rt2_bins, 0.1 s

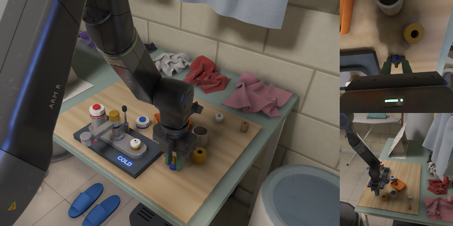R 530 59 27, 0 0 -100, 6 -100 0, 26. Base. Camera 119 -284 619, 59 52 -61, 66 -75 1

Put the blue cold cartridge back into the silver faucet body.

0 128 128 130 128 128 128 213 128 128 128
